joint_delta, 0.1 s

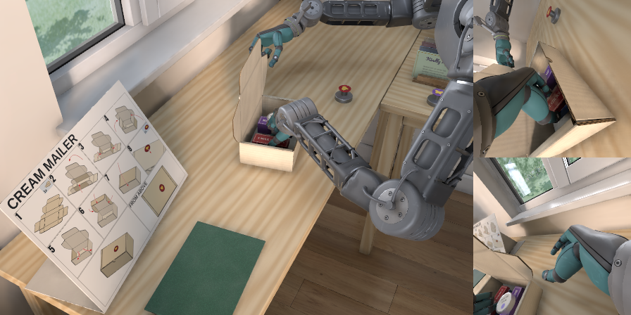R joints -8 37 -3 105 83 -41 18, 505 -226 125, 9 86 -51, 99 -10 -1, 25, tips 15 19 125, 15 74 125, 6 44 74, -10 41 66. L joints 21 36 -56 109 44 -43 -53, 443 25 32, 50 -6 -86, 10 100 -1, 20, tips 14 -23 124, 15 -71 126, 7 -45 63, -10 -43 56. Torso joints 370. Base. Camera 320 1049 873, 16 -74 -66, -98 -19 -2

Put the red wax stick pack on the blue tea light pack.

R530491482479490498505500t500500500m500500500r500500500 L500500500500500500500498t500501500i500499500m500500501r500500500 B500500500
